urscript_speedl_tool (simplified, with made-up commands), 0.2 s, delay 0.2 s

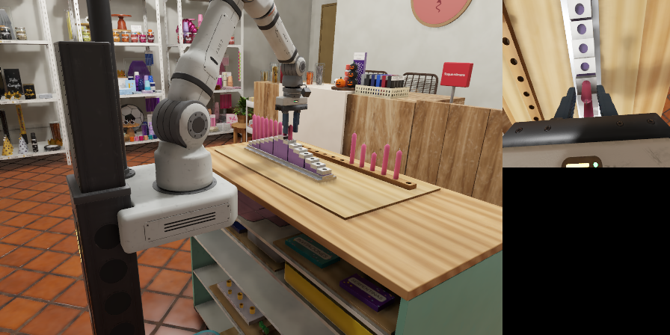R 146 265 1266, 0 100 0, -86 0 -51, 34. Base. Camera 409, 0 31 95, 100 -1 0

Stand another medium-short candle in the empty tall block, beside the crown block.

speedl(in_tool([0.048, -0.038, -0.202, 0.00, 0.00, 0.00]), a=5)
rq_move(176)
set_base([0.000, 0.000, 0.00])
